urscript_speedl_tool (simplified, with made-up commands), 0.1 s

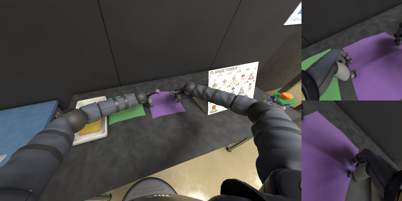R 209 567 556, 9 100 0, -19 1 98, 9, tips 15 30 123, 15 65 124, 6 43 72, -10 40 64, -21 39 58. L 5 567 517, 37 93 6, 19 -1 -98, 14, tips 16 -28 123, 16 -69 124, 6 -43 73, -10 -40 65, -21 -39 59. Base. Head -8 46. Camera 581, 0 72 70, 100 0 0

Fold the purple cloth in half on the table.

right: speedl(in_tool([-0.003, 0.001, 0.003, 0.00, 0.00, 0.00]), a=5)
right: rq_move(255)
right: set_thumb([-0.002, -0.012, 0.005])
right: set_index([-0.003, 0.012, 0.007])
right: set_middle([0.001, 0.002, -0.020])
right: set_ring([0.000, 0.000, -0.017])
right: set_little([0.000, 0.000, 0.000])
left: speedl(in_tool([0.000, 0.000, 0.000, 0.00, 0.00, 0.00]), a=5)
left: rq_move(255)
left: set_thumb([0.005, -0.017, -0.006])
left: set_index([0.001, 0.010, -0.003])
left: set_middle([0.000, 0.000, -0.014])
left: set_ring([0.000, 0.000, -0.013])
left: set_little([0.001, -0.002, -0.014])
set_base([0.000, 0.000, 0.00])
set_head([0.00, 0.00])
